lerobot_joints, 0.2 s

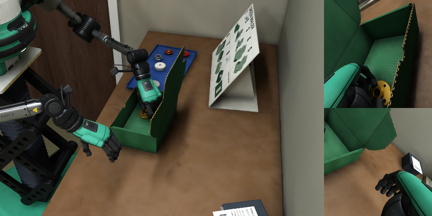R joints 37 77 -48 122 52 -51 36, 454 -267 899, -1 0 -100, 97 24 -1, 56, tips 15 12 125, 21 82 125, 4 82 125, -12 83 121, -27 85 110. L joints 32 26 -41 90 47 -60 -17, 506 59 788, -1 0 -100, -63 78 1, 13, tips 17 -27 107, 17 -65 108, 6 -45 63, -10 -42 56, -22 -42 51. Torso joints 287. Base. Camera 788 -924 1656, -17 75 -64, 98 22 0
{"right_j1.pos": 37.0, "right_j2.pos": 77.0, "right_j3.pos": -48.5, "right_j4.pos": 121.8, "right_j5.pos": 52.2, "right_j6.pos": -51.4, "right_j7.pos": 35.9, "right_grip.pos": 58, "right_thumb_x.pos": 14.8, "right_thumb_y.pos": 11.6, "right_thumb_z.pos": 124.5, "right_index_x.pos": 20.9, "right_index_y.pos": 82.4, "right_index_z.pos": 125.2, "right_middle_x.pos": 4.2, "right_middle_y.pos": 82.4, "right_middle_z.pos": 125.0, "right_ring_x.pos": -12.0, "right_ring_y.pos": 82.8, "right_ring_z.pos": 121.4, "right_little_x.pos": -27.0, "right_little_y.pos": 84.7, "right_little_z.pos": 109.6, "left_j1.pos": 32.2, "left_j2.pos": 25.7, "left_j3.pos": -41.1, "left_j4.pos": 89.9, "left_j5.pos": 46.8, "left_j6.pos": -60.2, "left_j7.pos": -16.6, "left_grip.pos": 13, "left_thumb_x.pos": 17.1, "left_thumb_y.pos": -27.2, "left_thumb_z.pos": 106.6, "left_index_x.pos": 17.4, "left_index_y.pos": -65.3, "left_index_z.pos": 107.6, "left_middle_x.pos": 6.2, "left_middle_y.pos": -44.7, "left_middle_z.pos": 62.6, "left_ring_x.pos": -10.5, "left_ring_y.pos": -42.3, "left_ring_z.pos": 56.3, "left_little_x.pos": -22.0, "left_little_y.pos": -41.7, "left_little_z.pos": 51.0, "t1.pos": 286.9, "forward.pos": 0.0, "left.pos": 0.0, "turn_left.pos": 0.0}

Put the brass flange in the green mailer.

{"right_j1.pos": 37.0, "right_j2.pos": 77.0, "right_j3.pos": -48.5, "right_j4.pos": 121.9, "right_j5.pos": 52.2, "right_j6.pos": -51.4, "right_j7.pos": 35.9, "right_grip.pos": 58, "right_thumb_x.pos": 15.1, "right_thumb_y.pos": 12.4, "right_thumb_z.pos": 124.5, "right_index_x.pos": 21.0, "right_index_y.pos": 82.8, "right_index_z.pos": 125.2, "right_middle_x.pos": 4.3, "right_middle_y.pos": 82.2, "right_middle_z.pos": 124.9, "right_ring_x.pos": -12.0, "right_ring_y.pos": 82.1, "right_ring_z.pos": 121.3, "right_little_x.pos": -27.0, "right_little_y.pos": 84.8, "right_little_z.pos": 109.5, "left_j1.pos": 31.9, "left_j2.pos": 25.8, "left_j3.pos": -41.0, "left_j4.pos": 90.2, "left_j5.pos": 46.7, "left_j6.pos": -60.1, "left_j7.pos": -16.5, "left_grip.pos": 0, "left_thumb_x.pos": 17.1, "left_thumb_y.pos": -30.2, "left_thumb_z.pos": 105.6, "left_index_x.pos": 18.4, "left_index_y.pos": -60.4, "left_index_z.pos": 105.6, "left_middle_x.pos": 6.2, "left_middle_y.pos": -44.8, "left_middle_z.pos": 62.6, "left_ring_x.pos": -10.7, "left_ring_y.pos": -42.5, "left_ring_z.pos": 56.1, "left_little_x.pos": -21.6, "left_little_y.pos": -41.7, "left_little_z.pos": 50.9, "t1.pos": 286.9, "forward.pos": 0.2, "left.pos": 0.1, "turn_left.pos": 0.0}
